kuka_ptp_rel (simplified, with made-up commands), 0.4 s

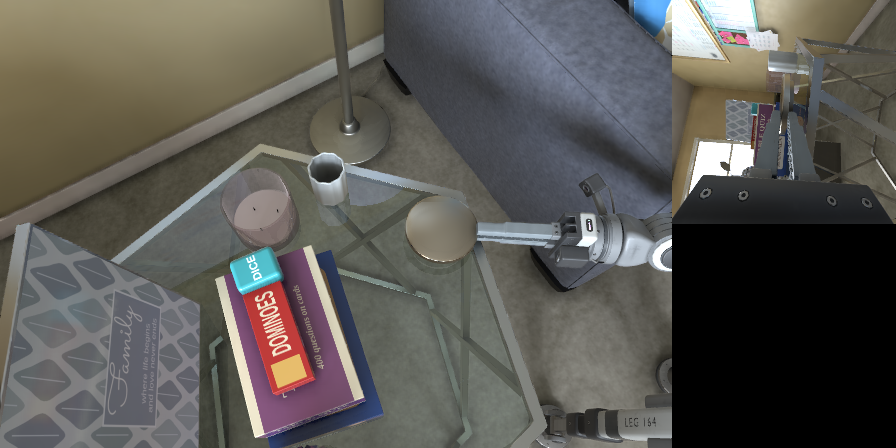R joints 92 101 33 111 -83 -56 -122, 452 -198 624, 100 7 0, 0 0 -100, 9. Torso joints 159. Camera 555 101 1292, 15 -38 -91, -98 -17 -9

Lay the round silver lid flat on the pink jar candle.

PTP_REL {A1 -5.01, A2 -3.35, A3 7.96, A4 0.48, A5 10.37, A6 3.80, A7 -2.82}
GRIP(0.0)
